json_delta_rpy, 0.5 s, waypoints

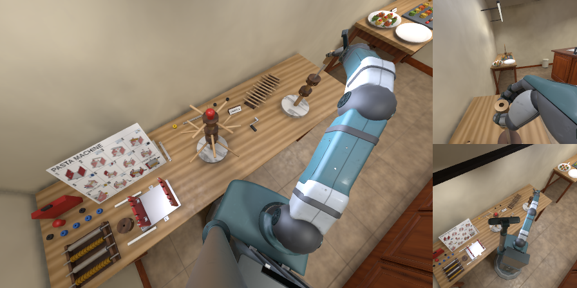R 906 6 1254, 56 51 -66, 68 -73 1, 21, tips 15 27 124, 24 62 125, 6 65 125. Base. Camera -5 200 1737, 38 19 -90, 45 -89 0

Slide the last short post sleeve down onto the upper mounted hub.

{"arm": {"position": {"x": 0.2, "y": 0.5, "z": -38.0}, "rotation": {"roll": 0.0, "pitch": 0.0, "yaw": 0.1}, "grip": 0.07, "thumb": {"thumb_x": 0.4, "thumb_y": 9.8, "thumb_z": -2.0}, "index": {"index_x": -1.6, "index_y": -5.2, "index_z": -2.1}, "middle": {"middle_x": -0.2, "middle_y": -5.8, "middle_z": -2.0}}}
